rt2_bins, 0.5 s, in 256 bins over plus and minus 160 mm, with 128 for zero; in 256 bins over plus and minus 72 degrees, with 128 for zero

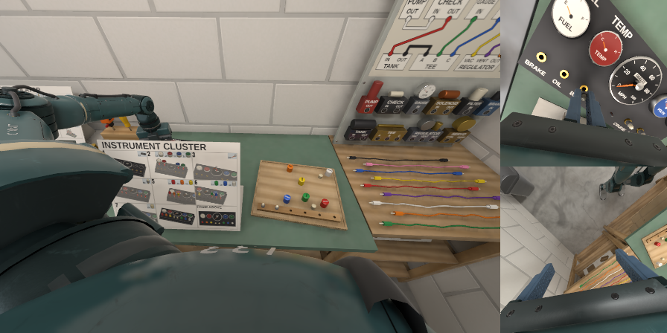R 313 -475 445, 0 0 -100, 0 100 0, 110. L 376 633 89, 0 -1 -100, 73 -69 1, 10. Base. Head 31 47. Camera 98 41 579, 58 35 -73, 52 -86 0

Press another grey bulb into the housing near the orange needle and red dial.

0 128 128 128 128 128 128 0 129 127 128 128 128 128 254 128 128 128 128 128
